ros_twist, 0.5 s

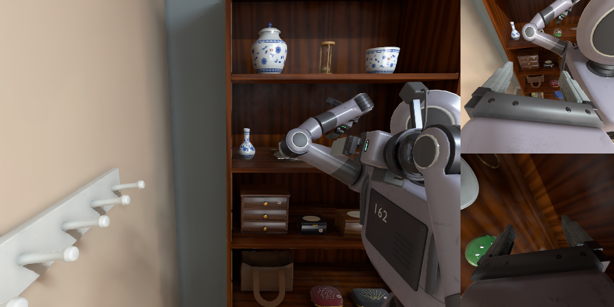R 100 -553 136, 14 -87 -48, -32 -49 81, 94. L 279 99 160, 0 -97 -24, -96 7 -27, 94. Camera 522 593 275, 1 -98 -22, -100 -1 0

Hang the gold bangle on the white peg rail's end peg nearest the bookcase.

right_twist: {linear: {x: 0.226, y: -0.177, z: -0.093}, angular: {x: 0.73, y: -0.84, z: 0.37}}
right_gripper: {position: 0.094}
left_twist: {linear: {x: 0.000, y: 0.000, z: 0.000}, angular: {x: 0.00, y: 0.00, z: 0.00}}
left_gripper: {position: 0.094}
